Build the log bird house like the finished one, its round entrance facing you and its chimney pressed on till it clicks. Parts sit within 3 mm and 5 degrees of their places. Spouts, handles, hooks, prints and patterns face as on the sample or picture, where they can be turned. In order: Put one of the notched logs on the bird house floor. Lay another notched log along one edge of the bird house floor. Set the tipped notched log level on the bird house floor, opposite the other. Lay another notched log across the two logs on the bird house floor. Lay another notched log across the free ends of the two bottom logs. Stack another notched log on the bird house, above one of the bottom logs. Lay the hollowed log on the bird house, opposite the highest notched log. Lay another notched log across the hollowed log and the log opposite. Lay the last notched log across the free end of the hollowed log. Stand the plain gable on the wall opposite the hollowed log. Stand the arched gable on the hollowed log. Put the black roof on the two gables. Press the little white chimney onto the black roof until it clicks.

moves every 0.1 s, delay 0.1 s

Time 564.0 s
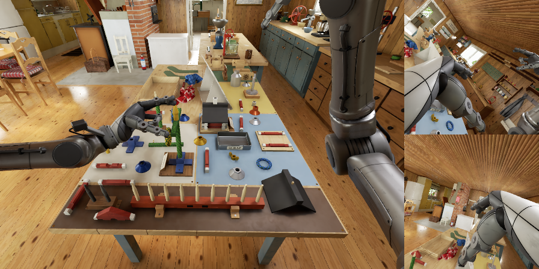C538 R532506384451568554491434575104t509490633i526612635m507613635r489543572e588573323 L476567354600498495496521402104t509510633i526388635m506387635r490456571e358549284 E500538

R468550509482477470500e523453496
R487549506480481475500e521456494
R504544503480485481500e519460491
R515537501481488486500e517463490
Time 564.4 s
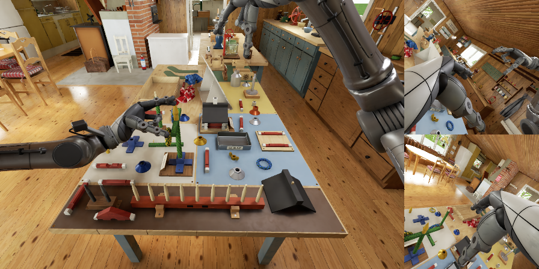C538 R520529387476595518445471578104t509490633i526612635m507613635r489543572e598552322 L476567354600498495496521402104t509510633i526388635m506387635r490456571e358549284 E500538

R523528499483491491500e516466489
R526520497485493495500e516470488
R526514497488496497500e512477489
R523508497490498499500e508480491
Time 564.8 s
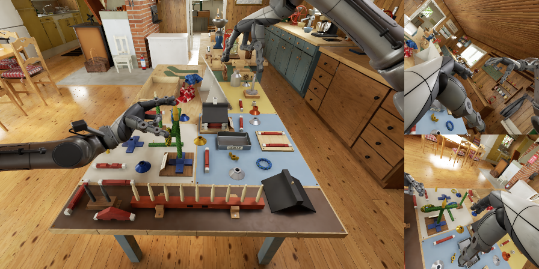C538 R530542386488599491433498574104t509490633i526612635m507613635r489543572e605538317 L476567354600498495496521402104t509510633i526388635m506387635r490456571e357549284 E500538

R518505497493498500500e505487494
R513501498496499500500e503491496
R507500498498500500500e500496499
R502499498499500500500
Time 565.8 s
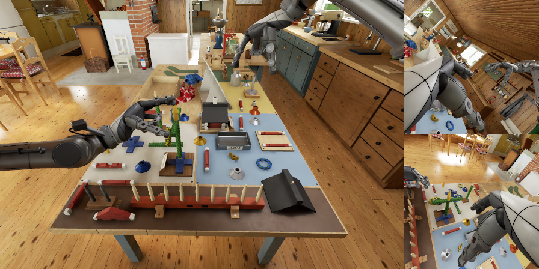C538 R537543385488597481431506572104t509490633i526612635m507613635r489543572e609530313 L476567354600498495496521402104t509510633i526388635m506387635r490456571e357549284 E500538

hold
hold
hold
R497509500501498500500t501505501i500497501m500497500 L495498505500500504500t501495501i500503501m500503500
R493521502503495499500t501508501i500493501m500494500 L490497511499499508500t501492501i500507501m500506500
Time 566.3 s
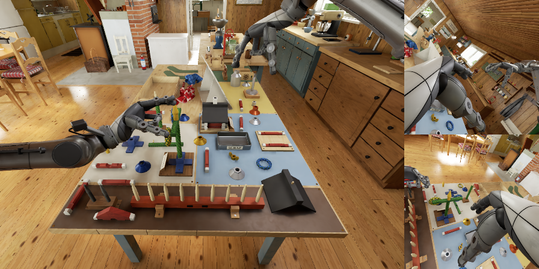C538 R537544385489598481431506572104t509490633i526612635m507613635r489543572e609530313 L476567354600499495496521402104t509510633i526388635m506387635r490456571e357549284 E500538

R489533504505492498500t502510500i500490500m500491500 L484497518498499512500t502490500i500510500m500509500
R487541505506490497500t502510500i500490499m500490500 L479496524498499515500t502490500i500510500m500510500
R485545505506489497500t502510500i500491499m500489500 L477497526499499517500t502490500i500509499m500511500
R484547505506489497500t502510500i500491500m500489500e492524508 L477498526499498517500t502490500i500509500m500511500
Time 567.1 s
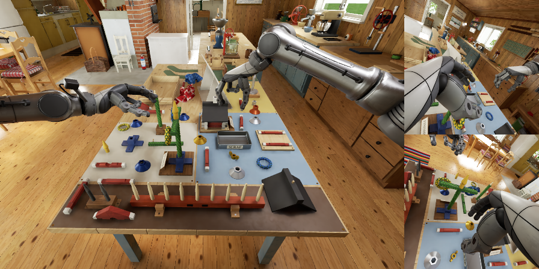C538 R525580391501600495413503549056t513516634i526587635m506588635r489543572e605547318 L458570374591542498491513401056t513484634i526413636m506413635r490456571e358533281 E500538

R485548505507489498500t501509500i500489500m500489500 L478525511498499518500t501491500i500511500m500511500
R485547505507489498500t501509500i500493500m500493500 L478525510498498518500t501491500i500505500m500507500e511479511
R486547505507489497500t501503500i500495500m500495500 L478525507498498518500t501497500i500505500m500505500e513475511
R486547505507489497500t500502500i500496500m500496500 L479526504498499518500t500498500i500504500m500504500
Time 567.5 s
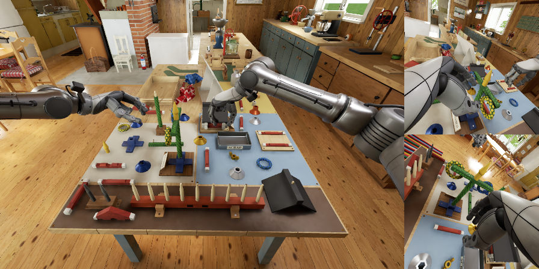C538 R519603394505600506406503533033t515526634i526575635m506576635r489543572e600560320 L447584379576565497490507401033t515474634i526424636m506425635r490456571e361527283 E500538

R486548505506489497500t500499500i500499500m500499500 L478526502499499518500t500501500i500501500m500501500e510487508
R485547506506489497500t501513497i499494499m500494498r500500498 L478526499499498518500t501487497i499506498m500506498r500500499e506495506
R485547506507489497500t500501500i500499500m500499500r501500500 L478527497498498518500t500499500i500501500m500501500r499500500e501504504
R485547505507489497500t500501500i500499500m500499500 L479527495498499517500t500499500i500501500e499509504
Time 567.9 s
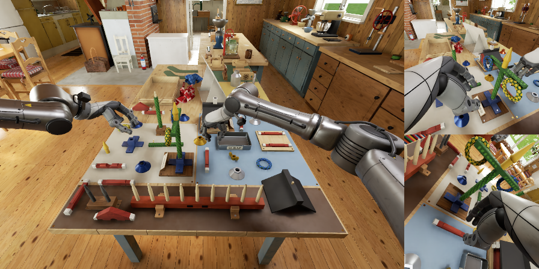C538 R512624398508598516402505517022t516532633i525570635m506571634r489543571e592571322 L435597380556583497491502400022t516468633i525429635m506429634r490456571e365520285 E500538

R487545504506490497500t499496502i500502501m500502501r500500501 L479527493498499517500t500488497i499507499m500506498r500500499e499509504
R490541503505492498500 L479526491498499518500t500501501i500499500m500499500r500500501e500508504
R495531502504495499500i500501500 L479526487498499518500e499509503
R498520500 L479527484498499517500r500500501e498510502
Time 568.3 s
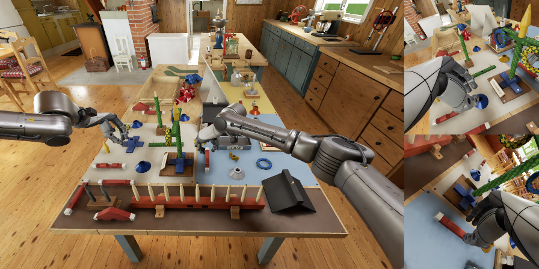C538 R507644400509597524400509504027t515529635i525572636m506572635r489543572e583581322 L425610377533594495493497400018t516465633i525431635m506431634r489456571e364524285 E500538

R500509499 L479528483498499517500e499509503
L480532483498499517500e501512507
R501499499 L483538485498499515500e501516509
L487544489499499511500e502521512
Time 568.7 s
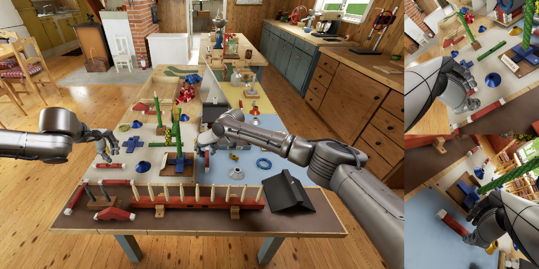C538 R506648401509596526400509503027t515529635i525572635m506572635r489543572e581584322 L414624371508599492496492400026t515470634i525427635m506428635r489456572e362528285 E500538

L493546493499499506500
R501498499 L498543496500500503500
L500533498
L501521498
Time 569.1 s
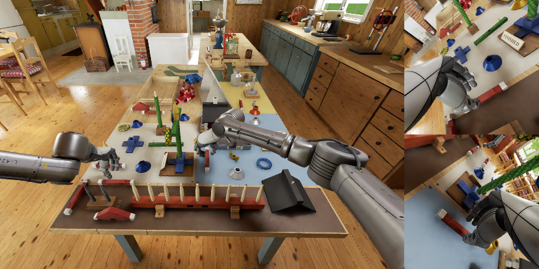C538 R506647401509596525400509503027t515529635i525572635m506572635r489543572e581583322 L410643368500600491498491400026t515470634i525427635m506428635r489456572e363539290 E500538

L501509498
hold
hold
hold
hold
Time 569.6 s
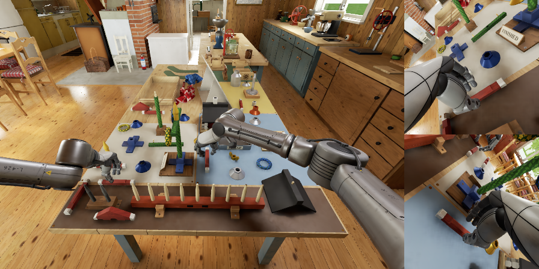C538 R506647401509596525400509503027t515529635i525572635m506572635r489543572e581583322 L410647368500600492498492400026t515470634i525427635m506428635r489456572e363543291 E500538

L501499500
hold
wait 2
R500506501 L500505500
R500512503 L500512502500499500500
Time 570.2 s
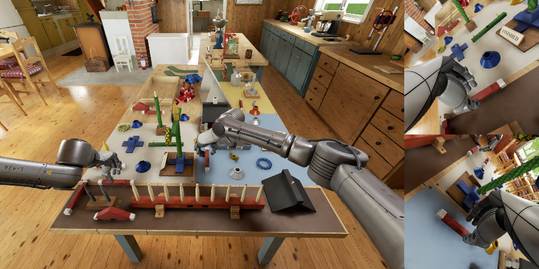C538 R506648401509596526400509503027t515529635i525572635m506572635r489543572e581583322 L410648369500600492498492400026t515470634i525427635m506428635r489456572e363543291 E500538

R500515502 L499516501
R501515501 L500515500
R501513499 L501512499
R501510498 L501509499
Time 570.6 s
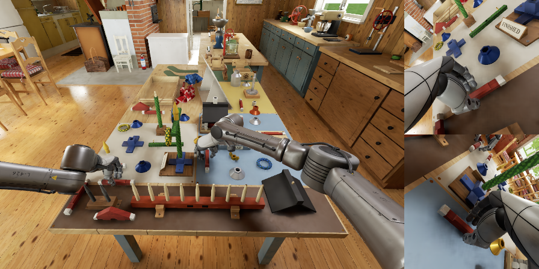C538 R506655402509596525400509503027t515529635i525572635m506572635r489543572e578586322 L410655369500600491498491400026t515470634i525427635m506428635r489456572e364548292 E500538

R501505498 L501505498
R501501499 L501501499
hold
Rt501504499i500499500m500498500 Lt500497500i500501500m500501500
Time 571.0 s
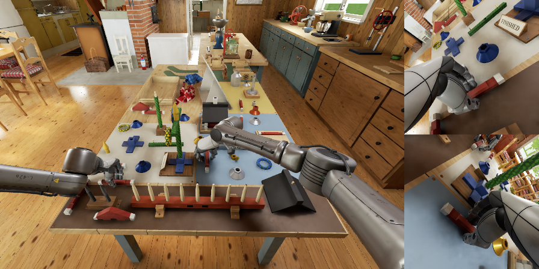C538 R506657402509596525400509503027t515529635i525572635m506572635r489543572e577588322 L410657369500600491498491400026t515470634i525427635m506428635r489456572e364551293 E500538

Rt501507500i500496500m500495500 Lt501494500i500504500m500504500
Rt501506500
Rt501504500i500495500m500495500 Lt501495500i500504500m500504500
Rt501505500i500495500m500495500 Lt501495500i500504500m500504500
Rt500501500i500495500m501500500 Lt500498500i500504500m500505500
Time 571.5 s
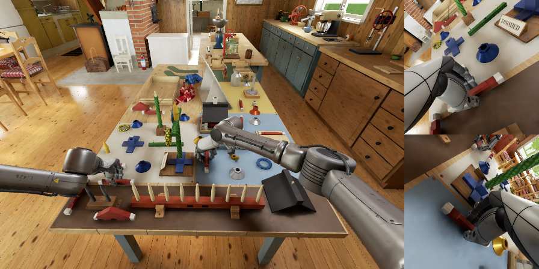C538 R506657402509596525400509503017t516535635i525568635m506567635r489543572e577588322 L410657369500600491498491400017t516465635i525431635m506432635r489456572e364551293 E500538

Rt500505499i500499500m500498499 Li501500500m501500500
Rt501513495i499496498m500495497r500501497 Lt501490497i499503499m500503498r500500498
Rt502521493i499492497m499491496r500500497 Lt502481494i499506498m500506497r500500497
Rt502522492i498490497m499489496r500500497 Lt502477492i498510497m499510496r500500497
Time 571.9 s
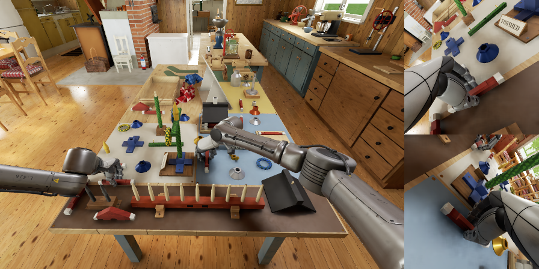C538 R506657402509596525400509503014t516536635i526567636m507566635r489543571e577588322 L410657369500600491498491400015t516464635i526433635m507433635r489456571e364551293 E500538

Rt502521493i498489497r500500497 Lt502479492r500500497
Rt502520492i498489496r500500497 Lt502479492i498511496m499511495r500500497
Rt502521492m500490495r500500497 Lt502480492r500500497
Rt502521492r500501497 Lt502480492r500500497
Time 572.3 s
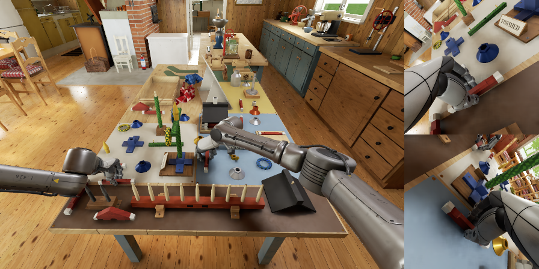C538 R506657402509596525400509503013t516537634i525566636m506565635r489544567e577588322 L410657369500600491498491400013t517462634i525433635m506433635r489456567e364551293 E500538

Rt502521493r500501497 Lt502480493r500499497
R501497498t502521493i499490497r500501497 L501497499t502479493m500510496r500499497
R501488498t502521493r500501497 L501487499t502479493r500499497e503490503
R502476498500501500500t502521493 L503475499t502479492e502481501
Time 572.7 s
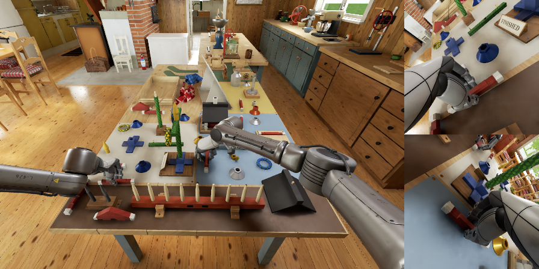C538 R506657402509596525400509503013t516537634i525566635m507565635r489545563e577588321 L410657369500600491498491400013t516462634i525433635m506434635r489455563e364551293 E500538

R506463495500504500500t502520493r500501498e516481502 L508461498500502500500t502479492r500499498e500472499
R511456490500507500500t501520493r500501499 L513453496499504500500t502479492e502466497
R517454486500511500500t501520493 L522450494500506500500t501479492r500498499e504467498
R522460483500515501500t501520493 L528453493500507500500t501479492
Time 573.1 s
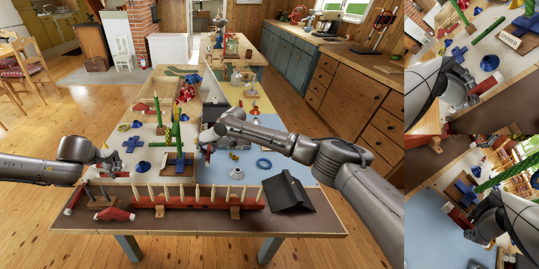C538 R509643400511596525401509509013t516537634i526566635m507566635r489546560e585581322 L413642369500600491495491400013t516462634i525433635m507433635r489454561e364539291 E500538

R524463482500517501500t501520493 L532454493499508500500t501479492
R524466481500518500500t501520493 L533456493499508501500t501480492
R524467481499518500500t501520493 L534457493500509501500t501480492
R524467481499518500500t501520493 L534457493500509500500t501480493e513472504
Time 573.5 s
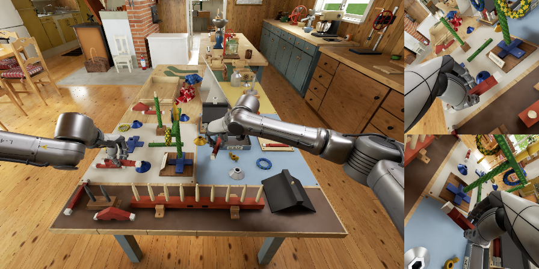C538 R518626393516596522406508533013t516537634i526566635m507566635r489546560e601575317 L426622366499600491484491402013t516462634i525433635m507433635r489453560e365527290 E500538

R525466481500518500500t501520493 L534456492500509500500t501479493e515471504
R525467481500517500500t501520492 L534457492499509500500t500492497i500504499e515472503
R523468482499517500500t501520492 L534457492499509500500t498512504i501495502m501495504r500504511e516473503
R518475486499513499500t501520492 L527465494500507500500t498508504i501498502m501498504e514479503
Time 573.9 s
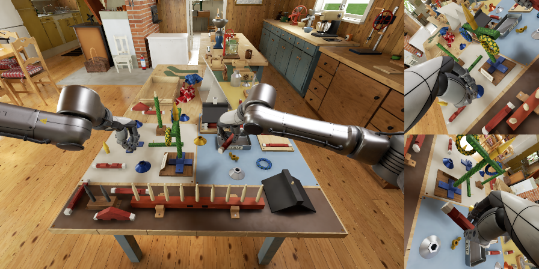C538 R529611384521596517418507557013t516537634i526566635m507566635r489546560e612569312 L440603363497600492471491405000t519449630i525439633m506442631r489453560e371515290 E500538

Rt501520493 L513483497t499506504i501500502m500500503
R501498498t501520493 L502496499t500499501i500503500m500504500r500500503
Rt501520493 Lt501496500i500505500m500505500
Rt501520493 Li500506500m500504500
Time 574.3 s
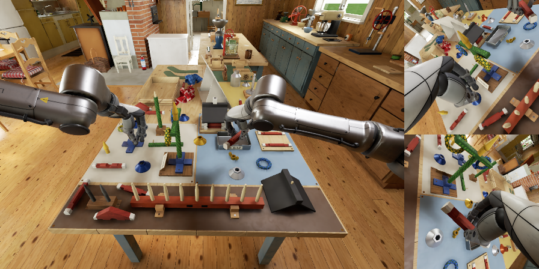C538 R533605381523596514426508566013t516537634i526566635m507566635r489546560e614566311 L447594362497600492465491407001t517457635i526437636m507441635r489457571e373509290 E500538

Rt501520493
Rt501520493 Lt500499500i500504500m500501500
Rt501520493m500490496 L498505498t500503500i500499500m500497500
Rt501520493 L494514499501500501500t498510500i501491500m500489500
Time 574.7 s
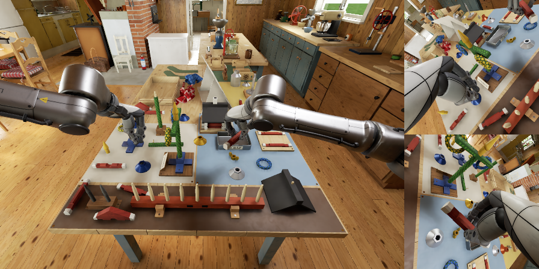C538 R533605381524596514425509566013t516537634i526566635m507566635r489546560e615566311 L447594362497600492465491407000t518455635i526443636m507444636r489457571e374509290 E500538

Rt501520493 L488525499501499502500t497517500i500482501m500482500
Rt501520493m499490496 L484535499501499502500t497517500i500484500m500484500
Rt501520493 L482540499501499502500i499490499
Rt501520493 L482542498502499502500t499505499e493526506
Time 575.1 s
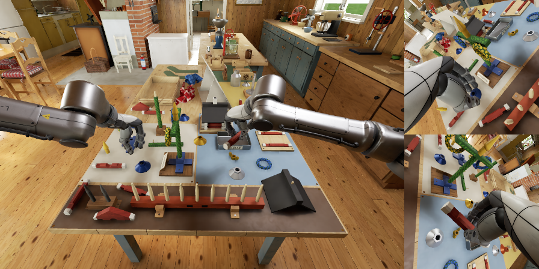C538 R533605381524596514425509566013t516537634i526566635m507566635r489546560e615566311 L442605362495600493466491406026t515470635i526428637m507428636r489457571e371516291 E500538

Rt501520493 L482542498502498502500
Rt501520493 L481543498501498502500
Rt501520493 L481543498501499502500
Rt501520493 L481543498502499502500
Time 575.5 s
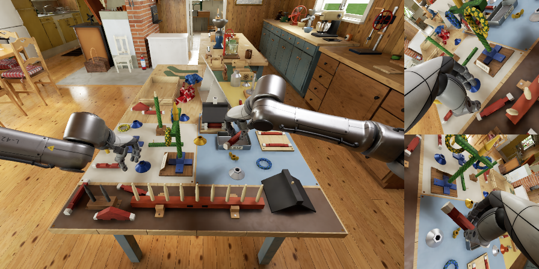C538 R533605381524596514425509566013t516537634i526566635m507566635r489546560e615566311 L434624362491599494469492405034t514475634i526424635m507424636r489457571e368528293 E500538

Rt501520493 L483541498502499502500e498530505
Rt501520493 L486539498502499502500e500528506
Rt501520493 L492530499
Rt501520493 L497521499
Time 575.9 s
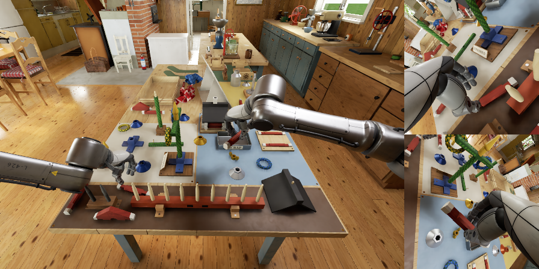C538 R533605381524596514425509566013t516537634i526566635m507566635r489546560e615566311 L426643361488599496470493405034t514475634i526424635m507424636r489457571e366540294 E500538

Rt501520493 L500511499
Rt501520493
Rt501520493
Rt501520493
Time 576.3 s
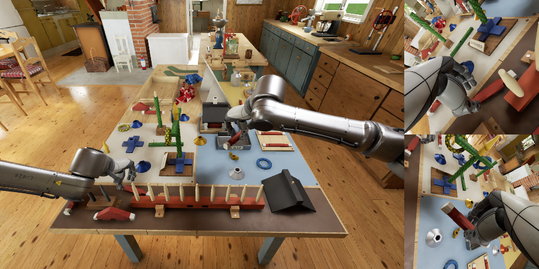C538 R533605381524596514425509566013t516537634i526566635m507566635r489546560e615566311 L425649361488599497470493405034t514475634i526424635m507424636r489457571e365545295 E500538

Rt501520493 L500499499
Rt501520493 L500503499
Rt501520493 L499509499
Rt501520493 L499512499500499501500
Rt501520493 L500512499
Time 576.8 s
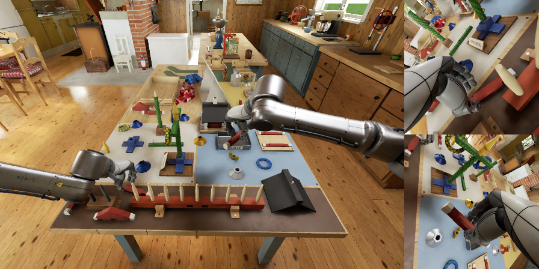C538 R533605381524596514425509566013t516537634i526566635m507566635r489546560e615566311 L425652361488599496470493405034t514475634i526424635m507424636r489457571e365547295 E500538

Rt501520493 L500511499500500500500
Rt501520493 L500510499
Rt501520493 L501506499
Rt501520493
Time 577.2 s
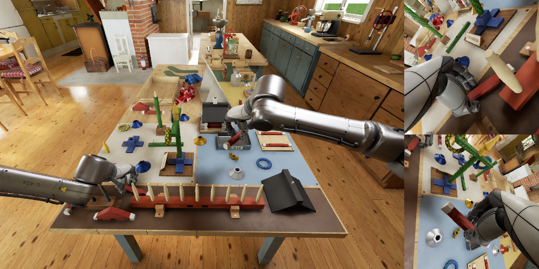C538 R533605381524596514425509566013t516537634i526566635m507566635r489546560e615566311 L425657361488599496471493405034t514475634i526424635m507424636r489457571e366551296 E500538

Rt501520493
Rt501520493 Lm500501500
Rt501520493 L500499499t501496500i500503500m500505499
Rt501520493 Li500504500m500506500
Rt501520493 Li500504500m500505500
Rt501520493 Lt500497500i500504500m500505500
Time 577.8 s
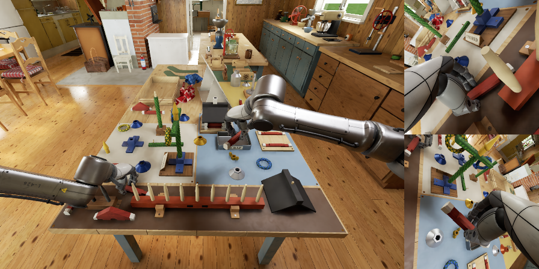C538 R533605381524596514425509566013t516537634i526566635m507566635r489546560e615566311 L425657361488599496471493405028t515472634i526427635m507429635r489457571e366552296 E500538

Rt501520493 Lt500497500i500504500m500505500
Rt501520493 Li500504500m500505500
Rt501520493 Lt500501500i500504500m500500499
Rt501520493 Li500505500m500499499
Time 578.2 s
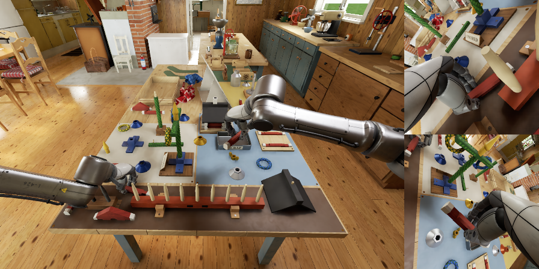C538 R533605381524596514425509566013t516537634i526566635m507566635r489546560e615566311 L425657361488599496471493405022t515470634i526431635m507433636r489457571e366552296 E500538

Rt501520493 Lt500501500i500505500
Rt501520493 Lt501492498i500501499m500504499r500500499
Rt501520493i498489496 Lt502483496i499504498m499508498r500500497
Rt501520493 Lt502476493i498507497m499511496
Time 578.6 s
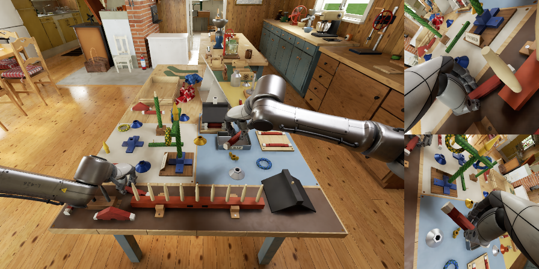C538 R533605381524596514425509566013t516537634i526566635m507566635r489546560e615566311 L425657361488599496471493405022t515472634i526435636m507433635r489457571e366552296 E500538

Rt501520493 Lt502479494i498510497r500500497
Rt501520493 Lt502480494m500511496r500500497
Rt501520493 Lt502480494r500500497
Rt501520493 Lt502480494r500500497
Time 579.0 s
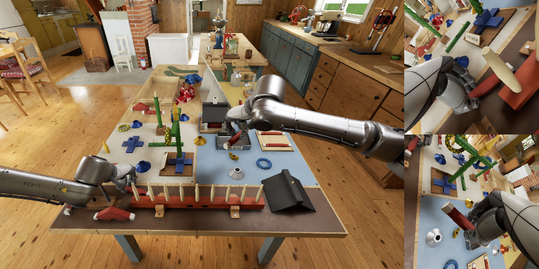C538 R533605381524596514425509566013t516537634i525566635m507566635r489546560e615566311 L425657361488599496471493405018t515468634i525434635m507434635r489457567e366552296 E500538

Rt501520493 Lt501480494r500499497
Rt501520493 Lt501479494r500499497
Rt501520493 Lt501479494r500499497
Rt501520493 L500500499t501479494
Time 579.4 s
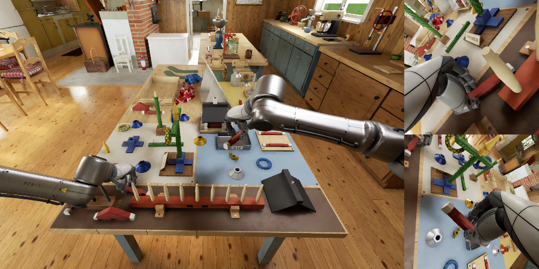C538 R533605381524596514425509566013t516537634i525566635m507566635r489546560e615566311 L425657361488599496471493405018t515469634i525434635m507435635r489456563e366552296 E500538

Rt501520493 Lt501480494r500499498
Rt501520493 Lt501480493
Rt501520493 Lt501480493r500498499
Rt501520493 Lt501480493
R500497499t501520493 L500497499t501480494
R500493499t501520493 L500487499t501480494
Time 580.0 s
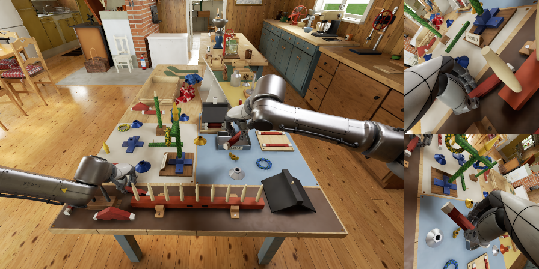C538 R533605381524596514425509566013t516537634i525566635m507566635r489546560e615566311 L425657361488599496471493405018t515468634i525434635m507435635r489453560e366552296 E500538

R501489499t501520493 L500475499t501480494m499510495e500479499
R501489498t501520493 L500464498t501488496m499506498
R501492498t501520493 L501453499t499495499i500503499m500502500
R501495499t501520493 L501449499t497513504i501493502m500493504r500501503
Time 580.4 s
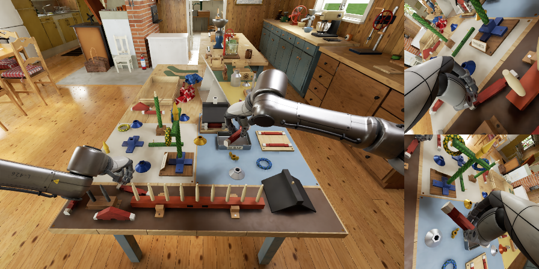C538 R533602381524596514425509566013t516537634i525566635m507566635r489546560e615564311 L424645361488599496471493405000t518453630i524441633m506444632r489453560e365544294 E500538

Rt501520493 L501462499t498510504i501497502m501496503r500503511
Rt501520493 L501484499t499505504i501499502m500500503
Rt501520493 L500497500m500503501
Rt501520493 Lt501496500i500504500m500505500
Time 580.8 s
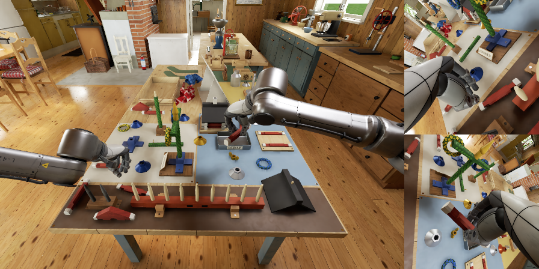C538 R533601381524596514425509566013t516537634i525566635m507566635r489546560e614563311 L424632361488599496471493405005t517461634i526438635m507441635r489456570e364534291 E500538

Rt501520493 Lt501494500i500505500
Rt501520493 Li500505500
Rt501520493 L501503498t499503500i500496500m500493500
Rt501520493 L501513499501500499500t499509500i500491500m500489500
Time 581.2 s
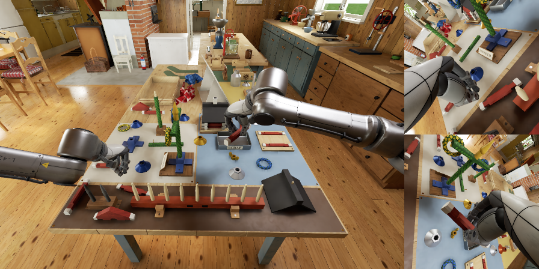C538 R533601381524596514425509566013t516537634i525566635m507566635r489546560e615563311 L424632361488599496471493405000t517456635i526443636m507445635r489456571e364533291 E500538

Rt501520493 L500523499502500499500t498512500i500488500m500487500
Rt501520493 L500532499503500498500t498512500i500488500m500488500
Rt501520493 L501532499503500498500t498511500i500489500m500489500
Rt501520493 L501525498503500498500
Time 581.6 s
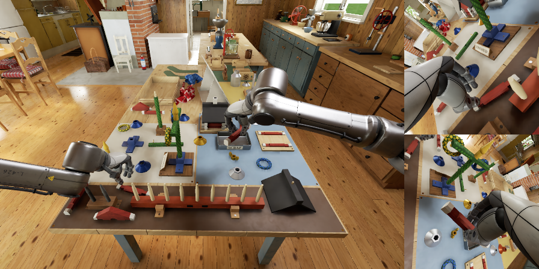C538 R533601381524596514425509566013t516537634i525566635m507566635r489546560e615563311 L425644361490599499471496404024t515469635i526429635m507429635r489456571e363542292 E500538

Rt501519493 L501515498
Rt501519493
Rt501520493 L501500499
Rt501520493
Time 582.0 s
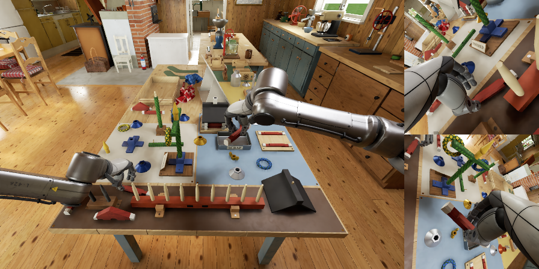C538 R533601381524596514425509566013t516537634i525566635m507565635r489546560e615563311 L425650361491600501471498404035t514475635i526424635m507424635r489456571e363549292 E500538

Rt501520493
Rt501520493 L500502499
Rt501520493 L500509499e503505505
Rt501520493 L500513499500499500500
Rt501520493 L500514499
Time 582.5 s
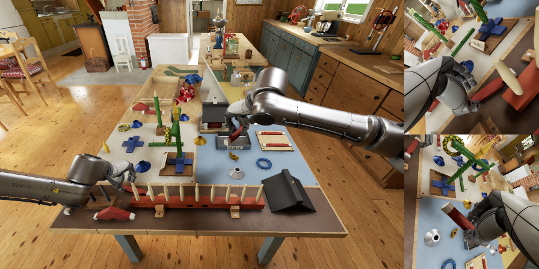C538 R533601381524596514425509566013t516537634i525566635m507565635r489546560e615563311 L425652361491600501471498404035t514475635i526424635m507424635r489456571e363550292 E500538

Rt501520493i499490496 L500511498500499500500
Rt501520493
Rt501520494i499490497
Rt501520493
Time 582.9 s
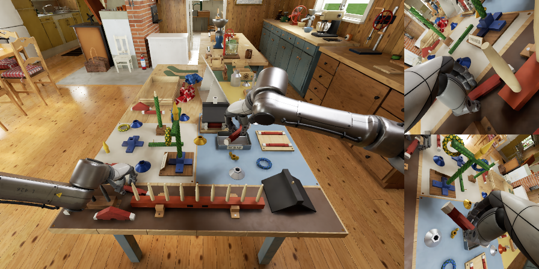C538 R533601381524596514425509566013t516537634i526566635m507565635r489546560e615563311 L425656361491600501472498404035t514475635i526424635m507424635r489456571e364554293 E500538

Rt501520493
Rt501520493m499489495 L501500500
Rt501520493 L501502500
Rt501520493 L501503499
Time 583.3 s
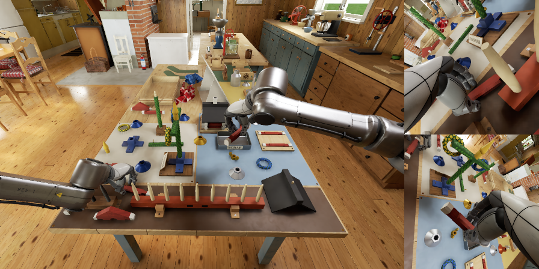C538 R533601381524596514425509566013t516537634i526566635m507565635r489546560e615563311 L425656361491600501472498404035t514475635i526424635m507424635r489456571e364554293 E500538

Rt501520493 L500502499
Rt501520493 L500502499
Rt501520493 L501502499
Rt501520493 L500504499
